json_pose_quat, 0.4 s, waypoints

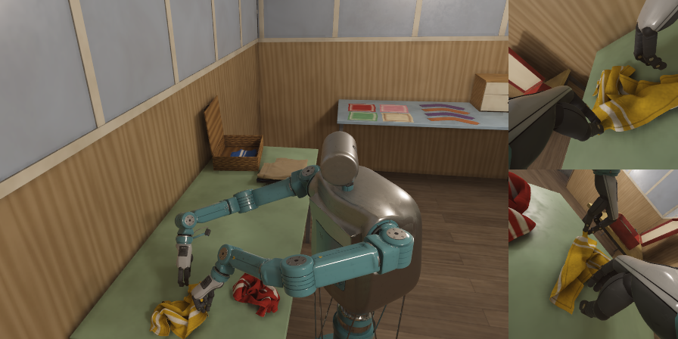R 632 -216 55, 4 -2 -100, 42 91 0, 30, tips 16 26 124, 21 70 125, 4 71 125. L 608 -29 66, -1 0 -100, -100 -10 1, 0, tips 15 -39 125, 17 -53 126, 6 -45 63. Base. Camera 765 931 1040, -31 -85 -43, -93 36 -3
{"right": {"position": [0.632, -0.216, 0.055], "rotation": [0.022, 0.212, 0.977, -0.006], "gripper": 0.030, "thumb": [0.016, 0.026, 0.124], "index": [0.021, 0.070, 0.125], "middle": [0.004, 0.071, 0.125]}, "left": {"position": [0.608, -0.029, 0.066], "rotation": [0.001, 0.741, -0.671, -0.003], "gripper": 0.000, "thumb": [0.015, -0.039, 0.125], "index": [0.017, -0.053, 0.126], "middle": [0.006, -0.045, 0.063]}, "base": [0.000, 0.000, 0.000]}

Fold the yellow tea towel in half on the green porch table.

{"right": {"position": [0.630, -0.215, 0.051], "rotation": [0.012, 0.196, 0.980, -0.005], "gripper": 0.012, "thumb": [0.016, 0.028, 0.123], "index": [0.021, 0.065, 0.124], "middle": [0.004, 0.067, 0.124]}, "left": {"thumb": [0.020, -0.077, 0.103], "index": [0.025, -0.013, 0.101]}}
